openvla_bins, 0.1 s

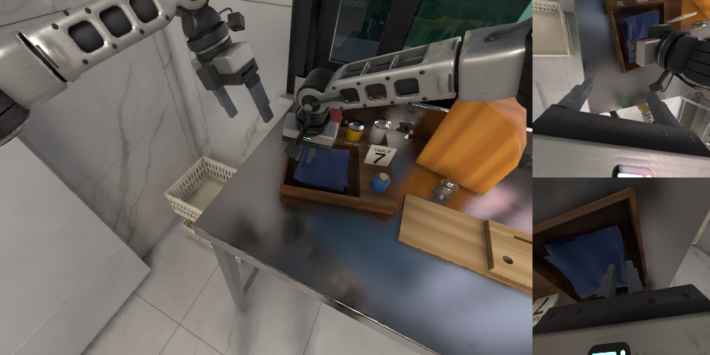R 96 -54 599, 2 47 88, -96 -25 16, 18. L -36 -129 464, 38 64 66, 71 25 -66, 94. Base. Head 0 49. Camera 472, 0 -66 -75

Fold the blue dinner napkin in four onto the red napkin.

128 119 115 128 128 128 41 124 129 122 132 130 141 255 128 128 128 128 128
